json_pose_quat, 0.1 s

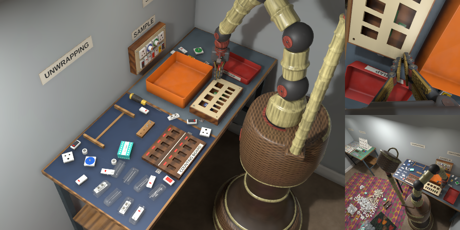R 373 -327 63, 0 0 -100, 100 8 0, 7. Base. Camera 248 1228 1474, 16 -64 -75, -97 -24 0
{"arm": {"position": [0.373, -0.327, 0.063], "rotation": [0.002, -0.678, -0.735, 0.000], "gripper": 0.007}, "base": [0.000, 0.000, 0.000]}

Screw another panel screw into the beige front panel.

{"arm": {"position": [0.371, -0.326, 0.063], "rotation": [0.002, -0.850, -0.527, -0.001], "gripper": 0.000}}
